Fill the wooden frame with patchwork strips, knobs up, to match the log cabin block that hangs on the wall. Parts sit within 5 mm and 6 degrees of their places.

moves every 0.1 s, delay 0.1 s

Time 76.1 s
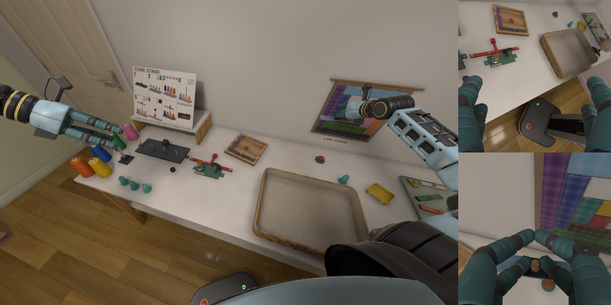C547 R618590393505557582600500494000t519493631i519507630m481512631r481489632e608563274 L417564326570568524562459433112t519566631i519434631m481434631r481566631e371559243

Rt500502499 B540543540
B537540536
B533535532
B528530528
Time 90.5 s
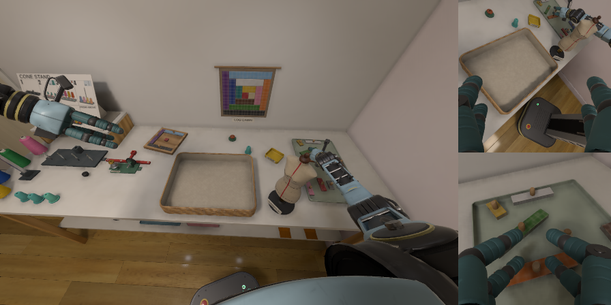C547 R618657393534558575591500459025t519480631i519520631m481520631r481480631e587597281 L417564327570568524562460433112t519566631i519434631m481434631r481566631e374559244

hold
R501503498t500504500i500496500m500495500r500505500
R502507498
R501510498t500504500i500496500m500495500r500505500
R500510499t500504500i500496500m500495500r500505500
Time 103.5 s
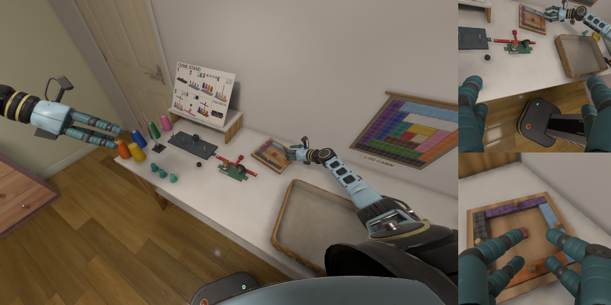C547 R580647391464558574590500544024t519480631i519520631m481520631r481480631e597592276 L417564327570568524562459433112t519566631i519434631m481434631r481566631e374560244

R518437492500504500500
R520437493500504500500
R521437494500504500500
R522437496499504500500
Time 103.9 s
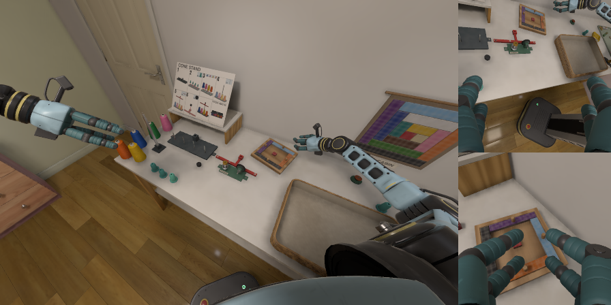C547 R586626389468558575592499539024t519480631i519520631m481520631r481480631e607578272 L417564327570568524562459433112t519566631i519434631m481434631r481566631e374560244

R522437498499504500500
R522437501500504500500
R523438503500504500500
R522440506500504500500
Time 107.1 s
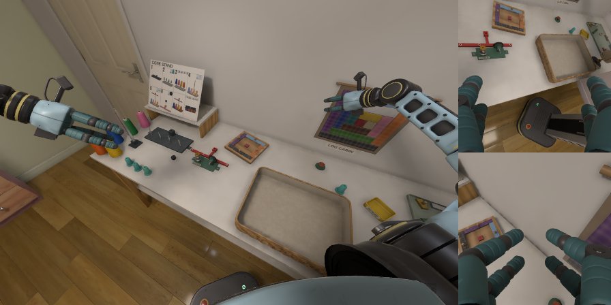C547 R603582394476559577596500529024t519480631i519520631m481520631r481480631e616555272 L417564326570568524562459433112t519566631i519434631m481434631r481566631e378559242

B451452487
B450451487
B450451487
B451452487
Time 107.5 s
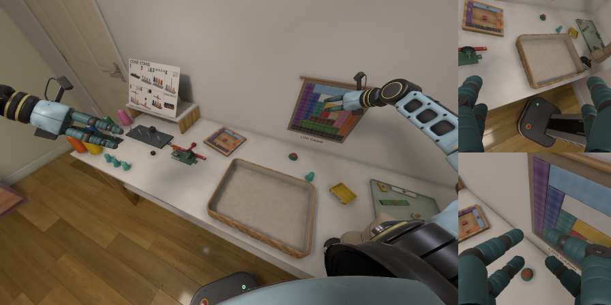C547 R603582394476559577596500529024t519480631i519520631m481520631r481480631e615555272 L417564327570568524562459433112t519566631i519434631m481434631r481566631e378559243

B453454487
B455456488
B457458489
B460461490
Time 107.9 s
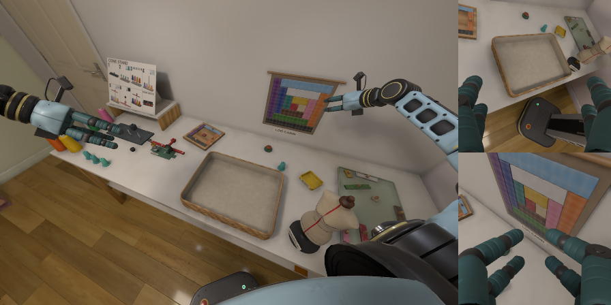C547 R603582394476559577596500529024t519480631i519520631m481520631r481480631e614555273 L417564327570568524562460433112t519566631i519434631m481434631r481566631e377560243

B465465490
B469470491
B474474493
B479479495
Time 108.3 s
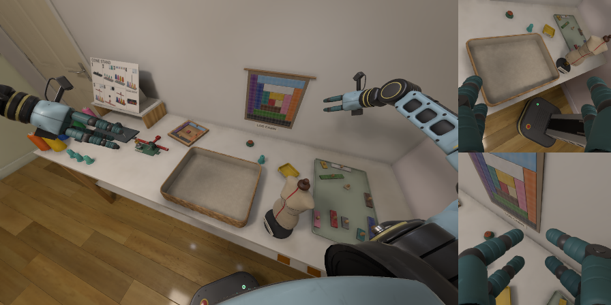C547 R603582394476559577596500529024t519480631i519520631m481520631r481480631e612554274 L416564327569568524562460433112t519566631i519434631m481434631r481566631e375560244

B485485496
B490491497
B496496499
hold
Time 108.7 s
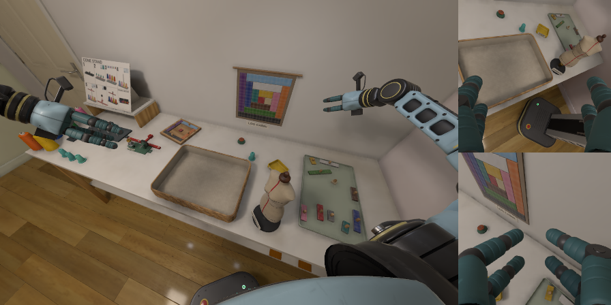C547 R602582394476559577596500529024t519480631i519520631m481520631r481480631e611554275 L416564327569568524562460433112t519566631i519434631m481434631r481566631e373560245

hold
hold
hold
hold
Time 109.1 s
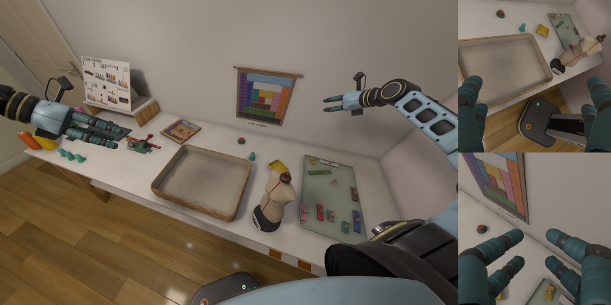C547 R603582394476559577596500529024t519480631i519520631m481520631r481480631e612555274 L417565327570568524562459433112t519566631i519434631m481434631r481566631e375559244

hold
hold
hold
R501510494
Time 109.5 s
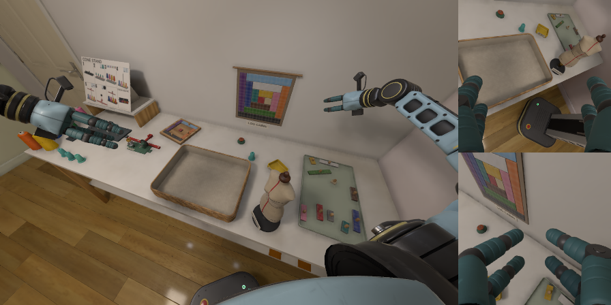C547 R603582394476559577596500529024t519480631i519520631m481520631r481480631e612555275 L417564327570568524562460433112t519566631i519434631m481434631r481566631e374559244

R503521490
R507535485500501500500
R511545481
R514552476
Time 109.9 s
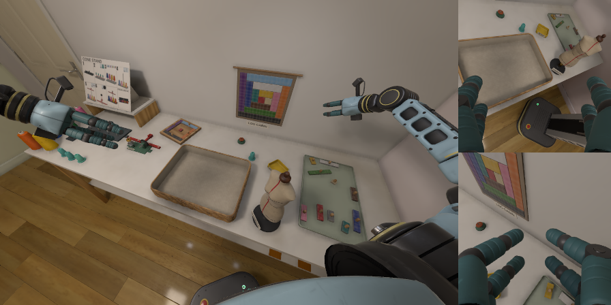C547 R605590391476559577596500529024t519480631i519520631m481520631r481480631e611566271 L417564327570568524562460433112t519566631i519434631m481434631r481566631e374559244

R517556474500501500500e496536477
R518558472500502500500
R519559473
R518560474499502499500
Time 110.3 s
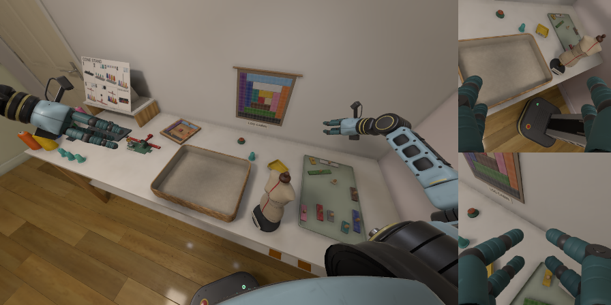C547 R610609383477559578596500528024t519480631i519520631m481520631r481480631e610579263 L417565327570568524562459433112t519566631i519434631m481434631r481566631e374560244

R517561476
R515562478499502499500
R513562481
R510560485
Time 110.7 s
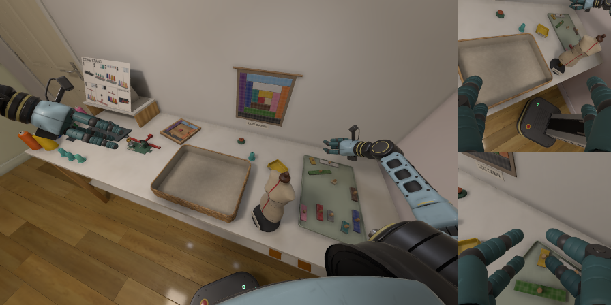C547 R616630375479559578597500526024t519480631i519520631m481520631r481480631e605588260 L417565327570568524562460433112t519566631i519434631m481434631r481566631e374560244

R507557488500501500500
R504550492
R502542495
R500533497
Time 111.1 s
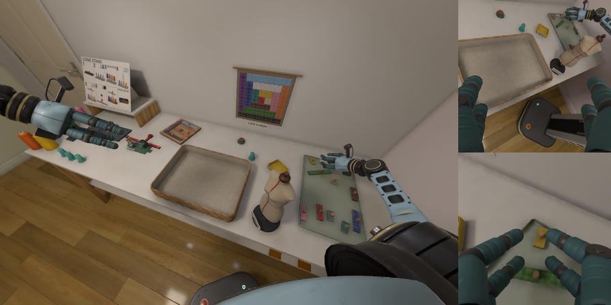C547 R619647372480559578597500525024t519480631i519520631m481520631r481480631e600595261 L417565327570568524562460433112t519566631i519434631m481434631r481566631e374560244

R500524498
R500514499
R500506499499501500500
hold
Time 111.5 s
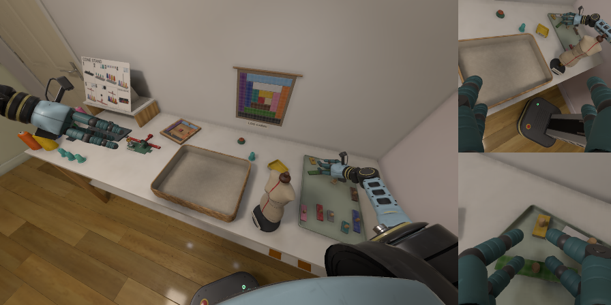C547 R619657372480559578597500525024t519480631i519520631m481520631r481480631e595598266 L417565327570568524562460433112t519566631i519434631m481434631r481566631e374560244

hold
hold
hold
hold
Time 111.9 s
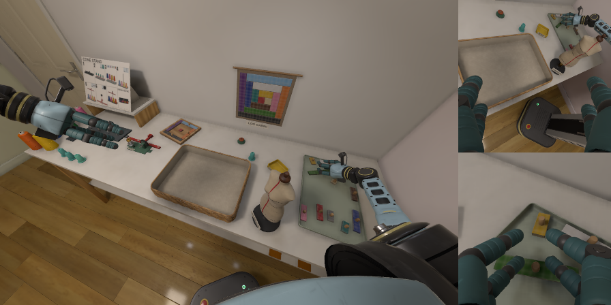C547 R619658372480560578597500524024t519480631i519520631m481520631r481480631e595598266 L417565327570568524562459433112t519566631i519434631m481434631r481566631e374560244

R500499499
R501499500
hold
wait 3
R499503498t500504500i500495500m500496500r500506499
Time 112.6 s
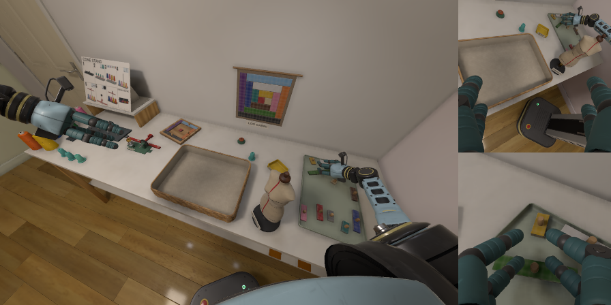C547 R619658372480560578597500524024t519480631i519520631m481520631r481480631e595598266 L417565327570568524562459433112t519566631i519434631m481434631r481566631e374560244

R499507498
R499510498m500496500
R499510498t500504500i500495500m500496500r500505500
R499508498t500504500i500495500m500496500r500504500
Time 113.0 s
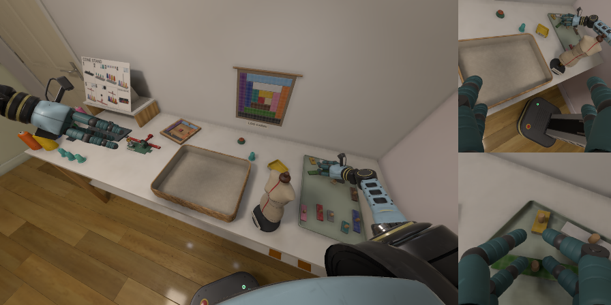C547 R619660372480560578597500524016t519484631i519516631m481517631r481485631e594599267 L417565327570568524562460433112t519566631i519434631m481434631r481566631e374560244

R499505499t500504500i500495500m500496500r500504500
R500503499t500504500i500495500m500496500r500504500
Rt500504500i500495500m500501500r500499500
Rt500504500i500495500m500501500r500499500
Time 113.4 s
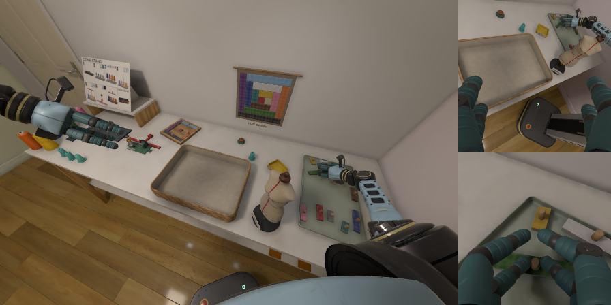C547 R619662372480560578597500524004t519490631i519510631m481514631r481488631e593599269 L417565327570568524562460433112t519566631i519434631m481434631r481566631e374560244

Rt500504500i500495500
Rt500504500i500496500
Rt500501500i500499500m500499500r500501500
R499496498t500503499i500494497m500493498r500507498
R499494498i500494497
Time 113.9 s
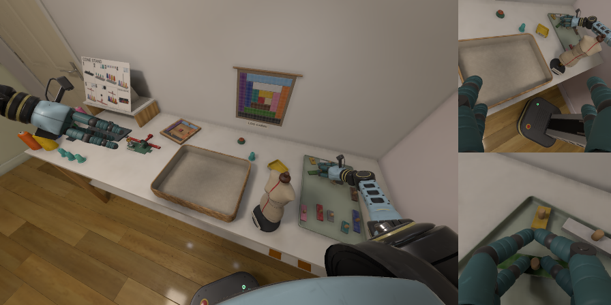C547 R619663372480560578597500524000t519493631i519507632m481515631r481487631e593599269 L417565327570568524562459433112t519566631i519434631m481434631r481566631e374560244

R500489499
R500484499e510495491
R500480499e512493489
R500478499
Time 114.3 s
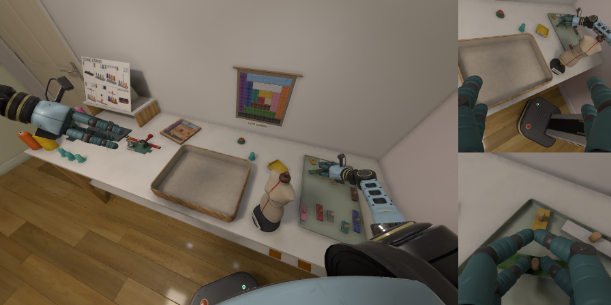C547 R619659371480560578597500524000t519493631i519506631m481513631r481489631e596598266 L417564327570568524562459433112t519566631i519434631m481434631r481566631e374560244

R499473499
R499466501
R499456504501502500500
R499447508501503500500
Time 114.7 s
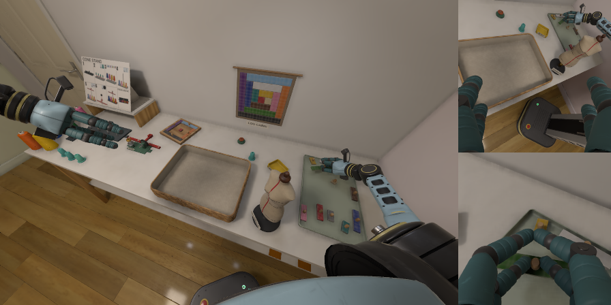C547 R619649372481560578597500524000t519493631i519506631m481513631r481489631e601594261 L417564327570568524562459433112t519566631i519434631m481434631r481566631e374559244

R498441512500504500500
R497438515500504500500t500502499i500496498e520468502
R497437518500504500500e518467507
R497437520500504500500e515466511
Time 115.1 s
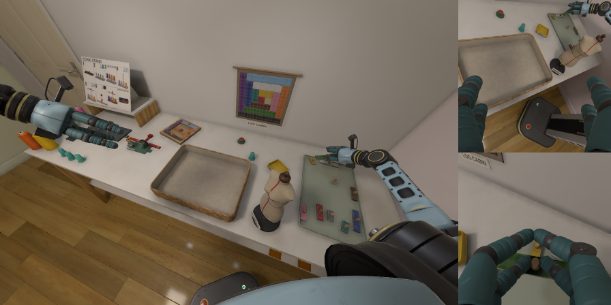C547 R619632376484560578598500520000t519493631i519506631m481513631r481489631e606587260 L417564327570568524562459433112t519566631i519434631m481434631r481566631e374559244

R498437521501504500500
R498437522501505500500
R498437522501505500500
R498437521500505500500
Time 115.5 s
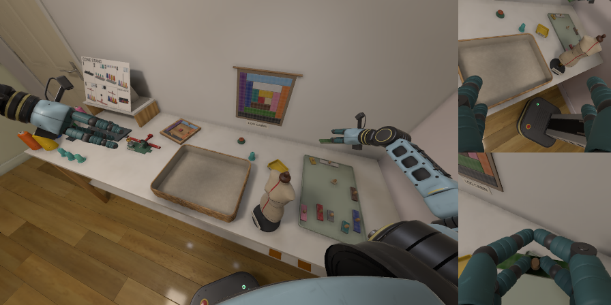C547 R619609384489560579599500514000t519493631i519506631m481513631r481489631e611573266 L417564327570568524562460433112t519566631i519434631m481434631r481566631e374559244

R499439520500504500500
R499441518500504500500
R499447516501504500500
R499455512
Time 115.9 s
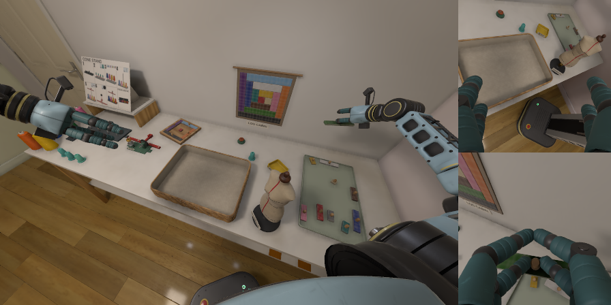C547 R619589392493560580600500509000t519493631i519506631m481513631r481489631e612561272 L417564327570568524562460433112t519566631i519434631m481434631r481566631e374559244

R499470507
R500484502500501500500
hold
hold
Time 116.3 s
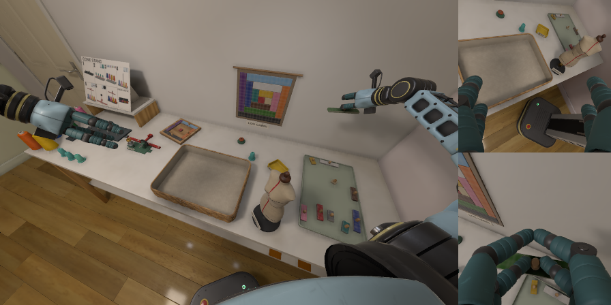C547 R619580395494560580600500507000t519493631i519506631m481513631r481489631e612554275 L417564327570568524562460433112t519566631i519434631m481434631r481566631e374559244

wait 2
Rt500501499
R498499497
hold
R498499497t500502499i500497498
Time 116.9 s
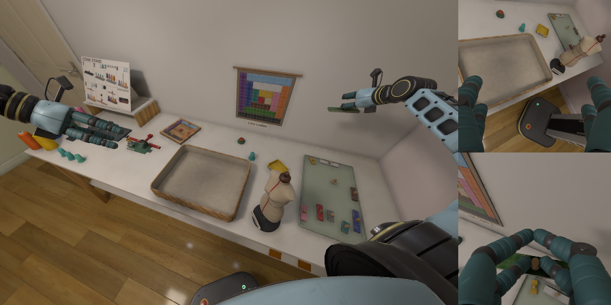C547 R619579395494560580600500507000t519492631i519505631m481513631r481489631e612554275 L417564327570568524562460433112t519566631i519434631m481434631r481566631e374559244

hold
hold
hold
B501501500
B504505501
